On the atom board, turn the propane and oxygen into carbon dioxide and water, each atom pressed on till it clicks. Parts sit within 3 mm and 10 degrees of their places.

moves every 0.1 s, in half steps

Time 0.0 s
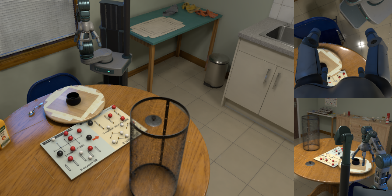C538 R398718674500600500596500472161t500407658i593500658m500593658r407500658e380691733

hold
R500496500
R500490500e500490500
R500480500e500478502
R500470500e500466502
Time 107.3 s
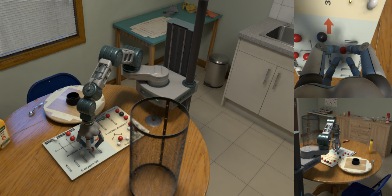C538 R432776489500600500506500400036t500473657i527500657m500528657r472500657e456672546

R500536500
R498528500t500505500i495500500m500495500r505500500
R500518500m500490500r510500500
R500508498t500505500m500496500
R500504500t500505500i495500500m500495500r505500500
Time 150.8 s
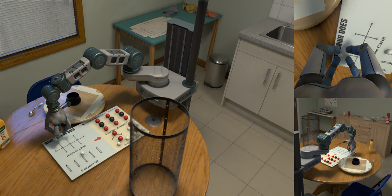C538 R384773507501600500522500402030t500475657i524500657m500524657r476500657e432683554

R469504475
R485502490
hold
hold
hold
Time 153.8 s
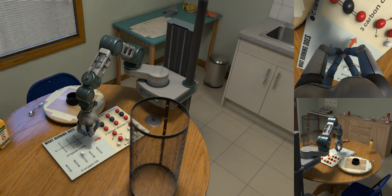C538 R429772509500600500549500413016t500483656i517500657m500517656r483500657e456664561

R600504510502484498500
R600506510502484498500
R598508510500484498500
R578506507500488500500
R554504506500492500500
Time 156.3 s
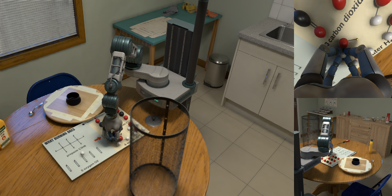C538 R458782511500600500562500422013t500484655i516500656m500516656r484500656e468664559

hold
Rt500527481i459500466m500459466r541500466
Rt500510495i484500491m500484491r516500491
Rt500499500i501500500m500501500r499500500
Rt500497500i503500500m500503500r497500500
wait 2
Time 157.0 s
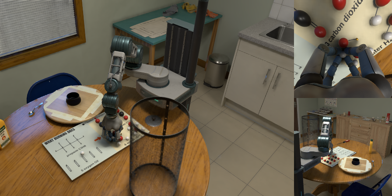C538 R458782511500600500562500422020t500481655i519500656m500519656r480500657e468663559

R500496500
R500484502
R500470500
R495462495t500499501i502500501m500502501r498500501
R487462490500498500500t500498502i503500501m500503501r497500501
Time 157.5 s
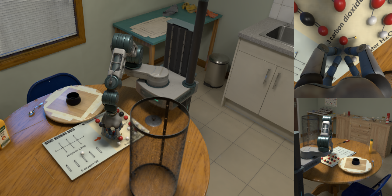C538 R458776511500600500562500422020t500480655i520500656m500520656r480500656e469660561

R471474476500496500500t500497502m500503501r497500501
R455484461500494500500i503500501m500503501r497500501
R437492449502492500500t500498501
R426494439500490500500e461538458
R420498434500488500500t500499500e460544456
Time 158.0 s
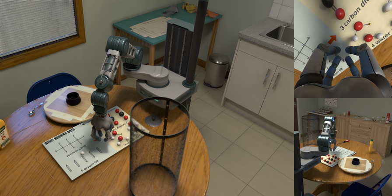C538 R444771500501600501567500426027t500477658i523500657m500523657r477500658e462664555

R420502434500488502500e463546450
R421508432500488502500e463550446
R424510437498490502500e463554448
R438510451498492502500
R456508466
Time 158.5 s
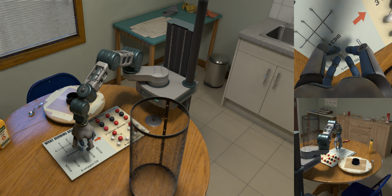C538 R424773484501600501574500433028t500477657i523500658m500523657r477500658e452677542

R478504481498498502500
R493500493
hold
R500500500500500500500
hold
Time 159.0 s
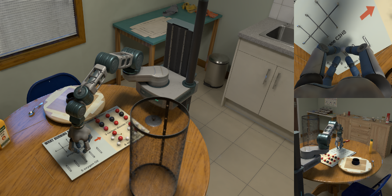C538 R421774481500600500575500434028t500477657i523500658m500523657r477500658e451679540

R500500500
R500502500
R500516500
R500532500
R500538500
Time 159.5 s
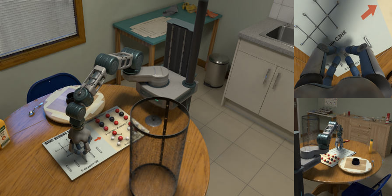C538 R421777481500600500575500434028t500477657i523500658m500523657r477500658e451681539

R500532500t500505500i495500500m500495500r505500500
R502518500
R500508500i495500500r505500500
R500502500t500505500i495500500m500495500r505500500
R500502500t500504498i493500497m500494497r507500497
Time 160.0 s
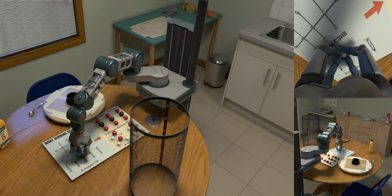C538 R421782481500600500575500434019t500481658i519500658m500519658r481500658e450683538

Rt500508496i487500493m500487493r513500493
R500500500t500511493i482500489m500482489r518500489
R500486500t500510494m500483490r517500490
R502468502i483500491m500484491r516500491
R505458505
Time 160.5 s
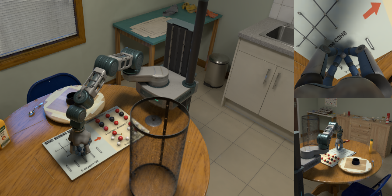C538 R422779481500600500575500434016t500483656i517500657m500517656r483500657e451681539

R513462510t500509496
R529474526
R546484543
R567490558e531460551
R579492568
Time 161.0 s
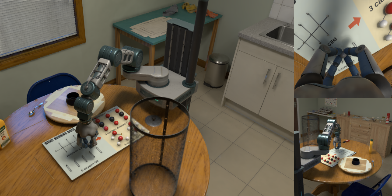C538 R431772490500600500575500434016t500483656i517500657m500517656r483500657e456671548

R585494573
R585496573
R583500572
R583504572
R585506573
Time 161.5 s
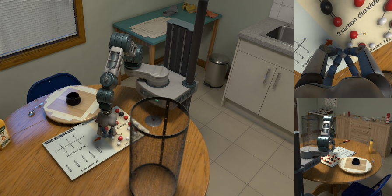C538 R454772509500600500575500434016t500483656i517500657m500517656r483500657e468659562

R581508570e542474546
R565506556
R547506539
R524504519
hold
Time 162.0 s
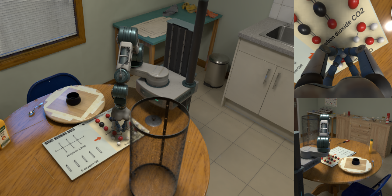C538 R469773522500600500575500434016t500483656i517500657m500517656r483500657e476654570

hold
hold
R500516500t500513493i478500487m500479488r522500487
R502532500t500525484i462500471m500463472r538500471
R500532500t500535472i450500450m500451452r550500451
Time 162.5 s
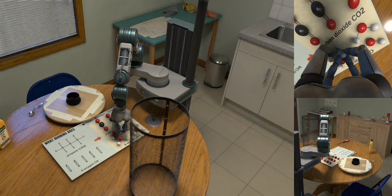C538 R469777522500600500575500434015t500483656i517500656m500517656r483500656e475656568

R500524500i450500450m500451451r550500451
R500520502t500534474r549500450
R500526502t500524482i461500462m500461462r539500461
R500536502t500492507i510500506m500507506r490500506
R500542502m500510506
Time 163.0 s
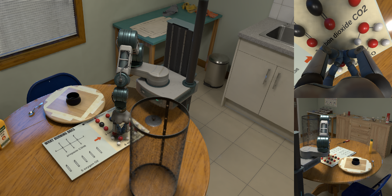C538 R469779522500600499575500434000t500490652i509500652m500509653r491500652e475658566

R500544502t500494506i510500506r490500505
R500536502t500497501i500500501m500499500r501500500
R500526502m500499499
R500514502
R498510502t500497502m500499500
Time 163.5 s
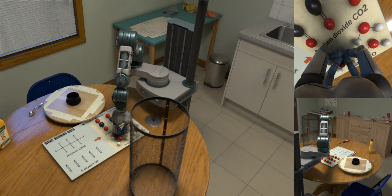C538 R470780522500600500575500434006t500488654i512500654m500512654r486500656e475658566

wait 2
R500518502t500498501
R500524502
R500526502
R500524502
R500518502
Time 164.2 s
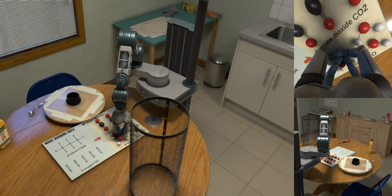C538 R470780522500600500575500434006t500487654i512500654m500512654r486500656e475658565

R500510502
R500504502
R500500502
R500500502i499500500
Rr502500498
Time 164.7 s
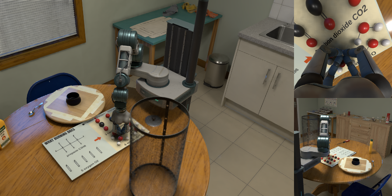C538 R470780522500600500575500434008t500485655i512500654m500513655r487500655e475657566

Rm500498499r503500498
Rr503500499
hold
Rt500499500i501500500m500501500r500500501
Rt500496502i506500502m500505502r494500502
Rt500494503i509500503m500508503r491500503
Rt500494502i509500503m500508502r491500502
Rr492500502
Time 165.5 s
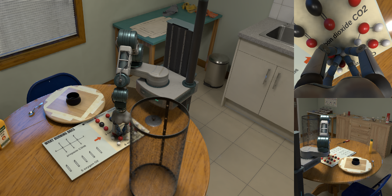C538 R469780522500600500575500434022t500479657i520500657m500520657r480500657e475657566

R500498500r497500501
R500490500r499500500
R500480500e504494517
R502466502
R507454507500498500500t500494500i506500500m500506500r494500500
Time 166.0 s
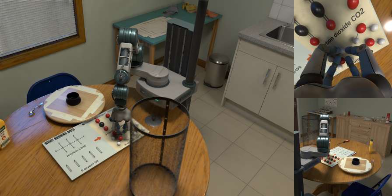C538 R470774522500600500575500434025t500478657i522500657m500522657r478500657e476656569

R517444508500496500500t500482500i518500500m500518500r482500500
R526438514500494500500r483500500
R535426521500492500500
R543418526502492500500
R546416529502492500500
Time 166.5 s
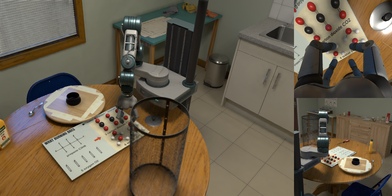C538 R477757527500600500579500438059t500461657i539500658m500539657r461500658e480645582

R547420527502490498500
R545426527502490498500
R543432526502490500500
R537446521500492500500
R526462514
